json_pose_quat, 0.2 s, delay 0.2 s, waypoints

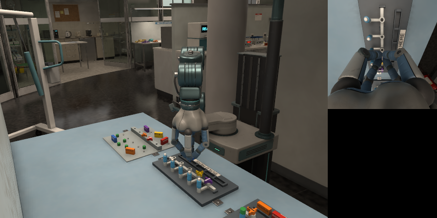R 480 300 89, -1 0 -100, -74 68 0, 8, tips 0 -13 157, 13 0 157, 0 14 157, -14 0 157. Base. Camera 928 916 502, -47 -82 -32, -86 51 -3
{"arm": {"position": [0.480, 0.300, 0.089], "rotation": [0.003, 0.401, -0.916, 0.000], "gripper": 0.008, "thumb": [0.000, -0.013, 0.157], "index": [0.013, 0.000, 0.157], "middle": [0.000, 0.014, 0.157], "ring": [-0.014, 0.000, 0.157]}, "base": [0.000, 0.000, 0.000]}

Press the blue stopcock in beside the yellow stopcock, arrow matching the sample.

{"arm": {"position": [0.481, 0.301, 0.081], "rotation": [0.001, 0.402, -0.915, 0.001], "gripper": 0.000, "thumb": [0.000, -0.007, 0.154], "index": [0.002, 0.002, 0.151], "middle": [-0.001, 0.001, 0.150], "ring": [-0.001, 0.002, 0.150]}, "base": [0.000, 0.000, -0.001]}
